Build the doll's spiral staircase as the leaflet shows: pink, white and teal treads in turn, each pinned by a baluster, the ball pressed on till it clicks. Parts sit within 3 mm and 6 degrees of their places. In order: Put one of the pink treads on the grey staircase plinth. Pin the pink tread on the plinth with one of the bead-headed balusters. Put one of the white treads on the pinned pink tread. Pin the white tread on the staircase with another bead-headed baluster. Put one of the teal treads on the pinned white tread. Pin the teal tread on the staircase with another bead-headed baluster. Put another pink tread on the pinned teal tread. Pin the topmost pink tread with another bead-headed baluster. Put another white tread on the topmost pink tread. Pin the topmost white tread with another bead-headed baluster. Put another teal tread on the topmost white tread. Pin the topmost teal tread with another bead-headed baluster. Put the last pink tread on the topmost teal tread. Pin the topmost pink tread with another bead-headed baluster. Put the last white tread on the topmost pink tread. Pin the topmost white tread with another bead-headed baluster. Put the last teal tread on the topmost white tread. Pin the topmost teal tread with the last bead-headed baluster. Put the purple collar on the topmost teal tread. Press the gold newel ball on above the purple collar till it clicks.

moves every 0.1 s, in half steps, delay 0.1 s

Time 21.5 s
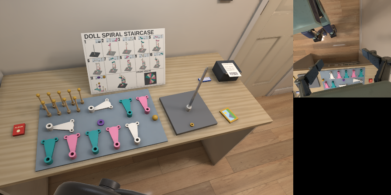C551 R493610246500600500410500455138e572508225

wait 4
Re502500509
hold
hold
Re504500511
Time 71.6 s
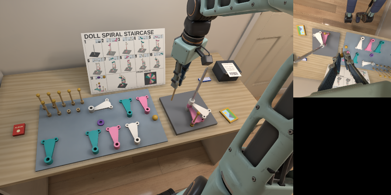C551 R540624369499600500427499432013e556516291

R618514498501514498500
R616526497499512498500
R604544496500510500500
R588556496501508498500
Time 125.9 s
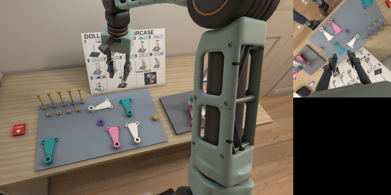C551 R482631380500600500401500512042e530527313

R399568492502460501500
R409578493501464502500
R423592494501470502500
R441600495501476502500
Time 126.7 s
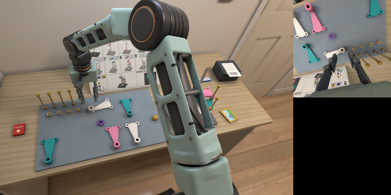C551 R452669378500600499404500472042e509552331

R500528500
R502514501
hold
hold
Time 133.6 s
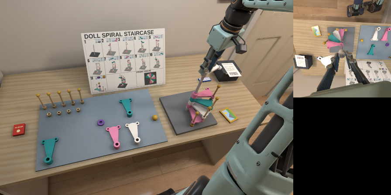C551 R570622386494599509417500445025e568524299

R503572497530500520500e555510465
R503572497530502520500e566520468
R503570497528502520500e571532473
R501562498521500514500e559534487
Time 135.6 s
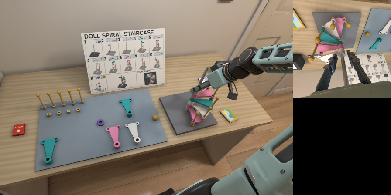C551 R572648385475589538416500445040e589532290

R514450479
R517430467498500499490
R503420455495506497500
R478424451487510493500
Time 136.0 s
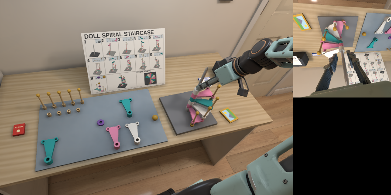C551 R574636379476590538416500446033e586526282

R438452451478518490500
R404482454472524487500
R384506461469528486500
R380516469468528488500e438494540
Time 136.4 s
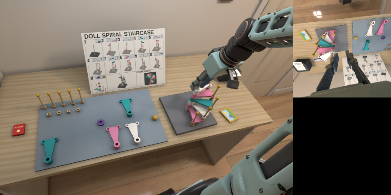C551 R559627369489596525409500459030e563514277

R380522483471528492500e469510556
R381526498477530494500e479520571
R378526516482530497500
R381524527488528499500
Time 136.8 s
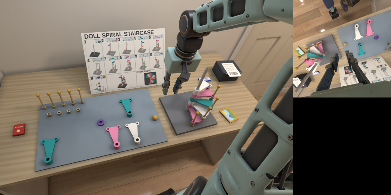C551 R536632366498600508402500478030e553515289

R383524536492528500500
R383524538494528500500
R383524538496528501500
R385524538499528502500
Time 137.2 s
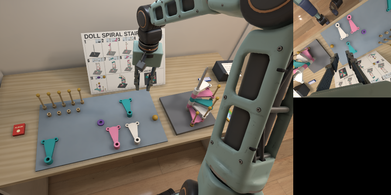C551 R506638375500600500400500502030e545523307

R383522537501528502500e442546557
R383522536502528501500e436548554
R382524531502528501500
R380524524502528501500
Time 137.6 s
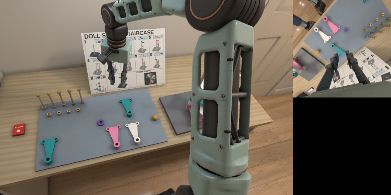C551 R481643383501600499403501524030e532533321

R378524518502528501500
R381526514502528501500
R389528512503526503500
R398528510503524503500
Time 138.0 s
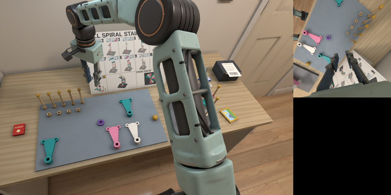C551 R457647387501600499409501542030e512546328

R426528507502518501500
R453528504502510501500
R479522503501504502500
R493516502501502502500
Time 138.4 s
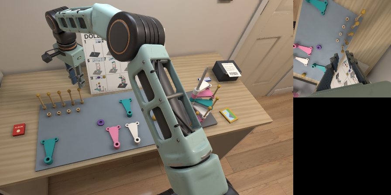C551 R439655388501600499416501554030e499558330

hold
hold
hold
hold
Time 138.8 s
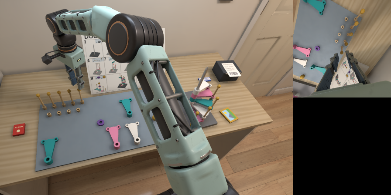C551 R439656388500600500416500555030e498559330

R500500500
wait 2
R500510500
R500522500e504512507
R502534501
R502538501
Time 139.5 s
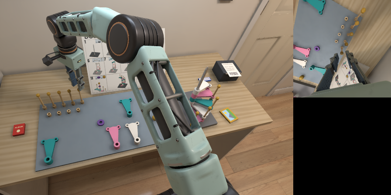C551 R439657388500600500416500555030e498560331

R501528498
R499516498
hold
R500502500
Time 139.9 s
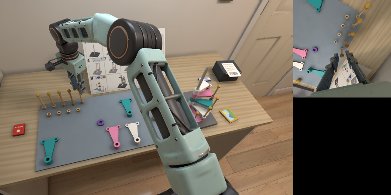C551 R439664388500600500416500555030e498563332

R500500500500500500479
hold
hold
hold
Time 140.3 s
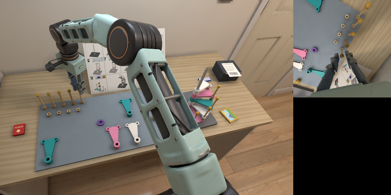C551 R439665388500600500416500555022e498563332

hold
hold
R500500500500500500496
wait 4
R500486500
R504470501
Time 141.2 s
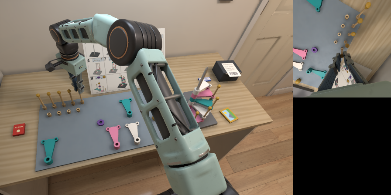C551 R439664388500600500416500555013e498563332

R516448502
R532430504500502500500
R563424506500506500500
R589428507498508499500
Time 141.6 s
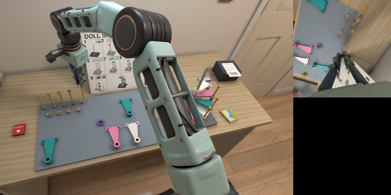C551 R444652389500600501417499556013e502556330

R601434508498508499500e572440484
R608438508498508499500
R610448508498510499500
R613452509498510499500
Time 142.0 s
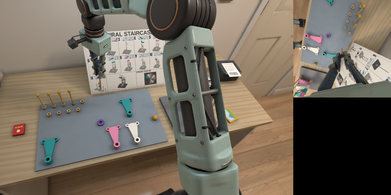C551 R467638390499600501421499561013e517541326

R617458510499508498500
R619462511499508498500
R617470510498510499500e557474478
R617472510498510499500e557480480
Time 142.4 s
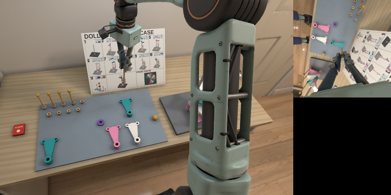C551 R493629392499600501425499566013e530532319

R620474509499508498500e551482478
R620472509501508498500
R620474509500510500500
R619474511498510499500
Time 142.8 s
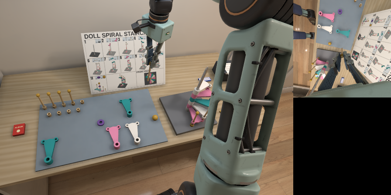C551 R519623394499600501430499571013e542527314

R621474511499508498500
R619478511501508498500
R622482509501510498500
R624488510500510500500e548512500
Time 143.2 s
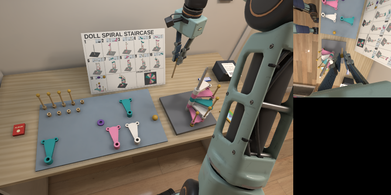C551 R546617396500600500435500576013e550526311

R624498510500508500500
R624504510501508498500
R617510510501508498500
R607514509501508498500
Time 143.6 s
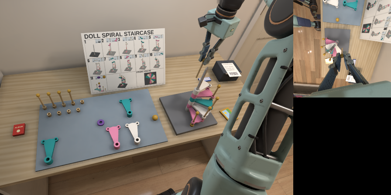C551 R573617398499600500440500580013e561530312

R585520506501508498500
R557522505
R528520503501502498500
R506514502
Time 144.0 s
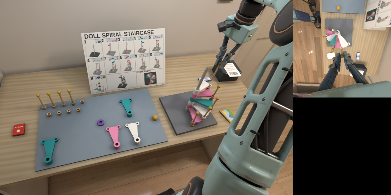C551 R590621399500600500444500583013e568536315

R498508499
hold
hold
hold
hold
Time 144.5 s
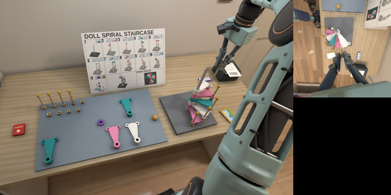C551 R590623399500600500444500583013e568536316

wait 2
R502508499
R502518499
R502522499
R501520498
R500520500
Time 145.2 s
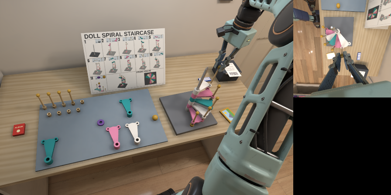C551 R590626399500600500444500583013e568537316

R500520500e510508501
R500522500e510508501
R500522500
R500522500
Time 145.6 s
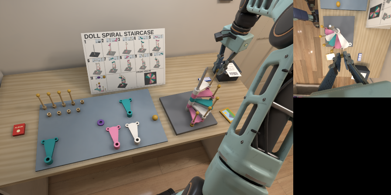C551 R590630399500600500444500583013e570538317

R498522499
R500518500
R500512500
hold
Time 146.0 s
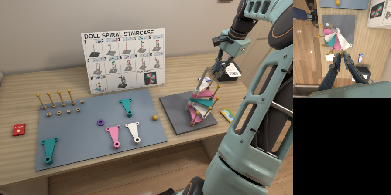C551 R590635399500600500444500583013e570539317

hold
hold
hold
hold
R500500500500500500515
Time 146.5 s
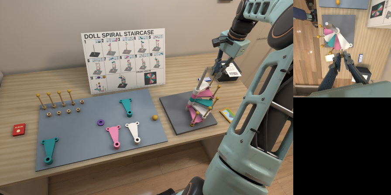C551 R590635399500600500444500583013e570539318

hold
hold
hold
R500492500
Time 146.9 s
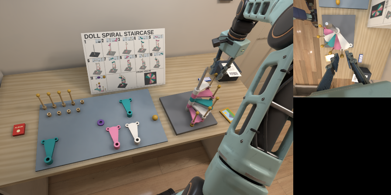C551 R590635399500600500444500583028e570539318

R500480500
R495458503500498500500
R486434507500496500500
R466436512500490500514
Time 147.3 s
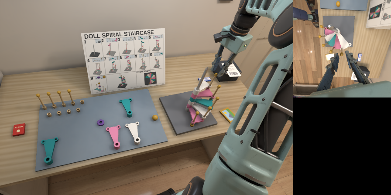C551 R590631399500600500444500583028e570538317

R436462523500482500500
R409500530499474502500
R394532532500470500500
R392552519500468500500
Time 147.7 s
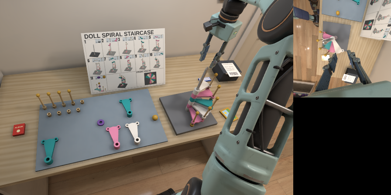C551 R574623404500600500431500573042e564537318

R393560499500468500500e476502512
R396562471500466500500
R406558448500468500500
R409558437501470502500
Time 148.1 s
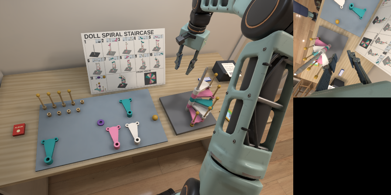C551 R551637402501600500415501553042e558537321

R412558434501470502500
R411558431499468502500e482486491
R408558434500468500500e479494501
R407560445500470500500
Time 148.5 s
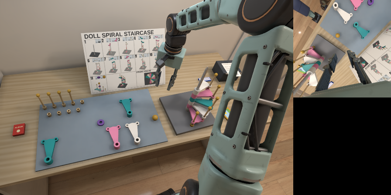C551 R531650387500600500405500531042e552532317

R403562454498470501500
R399564461498470501500
R404562471499472502500
R417558476499476502500
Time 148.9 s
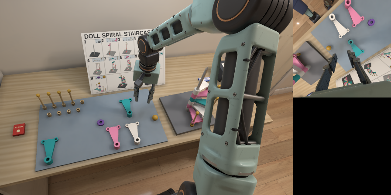C551 R509664378500600500400500509042e544534322

R442550485500484500500
R467540491502490501500
R488526497
R499514498
